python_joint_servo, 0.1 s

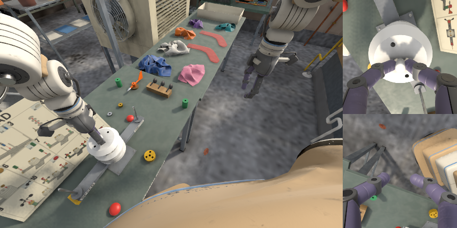R joints 142 59 -135 117 -80 22 -12, 321 -412 250, 0 0 -100, -88 48 1, 28, tips 0 -23 146, 0 22 146. L joints 112 10 -110 103 -69 17 22, 363 114 191, 0 0 -100, 94 35 0, 9, tips 0 14 145, 0 -12 146. Torso joints 600. Base. Camera 85 -29 600, 55 -22 -81, -37 -93 0
right.servo_j([2.473, 1.023, -2.354, 2.039, -1.401, 0.390, -0.201])
right.gripper.move(0.028)
right.move_thumb(0.000, -0.023, 0.146)
right.move_index(0.000, 0.022, 0.146)
left.servo_j([1.955, 0.179, -1.920, 1.791, -1.211, 0.300, 0.392])
left.gripper.move(0.009)
left.move_thumb(0.000, 0.014, 0.145)
left.move_index(0.000, -0.012, 0.146)
torso.move(0.600)
base.move(0.000, 0.000, 0.000)

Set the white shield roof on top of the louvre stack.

right.servo_j([2.472, 1.022, -2.353, 2.039, -1.401, 0.390, -0.201])
right.gripper.move(0.029)
right.move_thumb(0.000, -0.022, 0.145)
right.move_index(0.000, 0.023, 0.146)
left.servo_j([1.936, 0.176, -1.931, 1.784, -1.203, 0.282, 0.387])
left.gripper.move(0.000)
left.move_thumb(0.000, -0.005, 0.136)
left.move_index(0.000, 0.018, 0.129)
base.move(0.000, 0.000, -0.001)
